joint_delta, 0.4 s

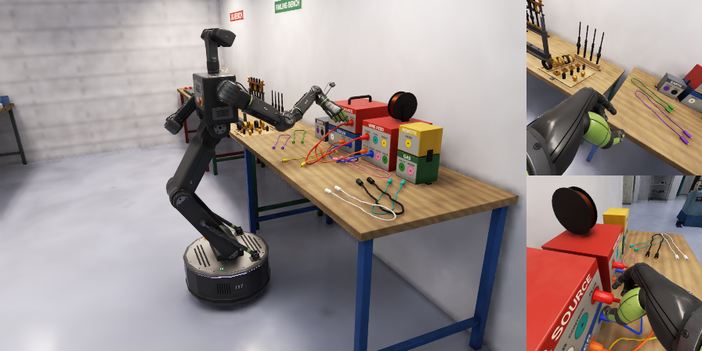R joints 55 2 -31 67 -22 -101 119, 678 -200 998, 60 -3 -80, -4 -100 0, 23, tips 15 20 124, 15 74 126, 6 43 73, -10 40 63, -22 40 58. L joints -46 5 79 125 102 -73 10, 164 443 969, 54 -61 -58, -75 -67 0, 19, tips 14 -23 124, 15 -71 125, 6 -43 74, -10 -40 66, -21 -39 59. Torso joints 449. Base. Camera -430 -1994 1457, 31 89 -34, 94 -34 -5

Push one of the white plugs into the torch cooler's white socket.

R390632533823590434371496t501505499i501494499m500500501r500500503l501499501 L500499500502500500500499t500500500i500500500m500500500l500500500 B500500500
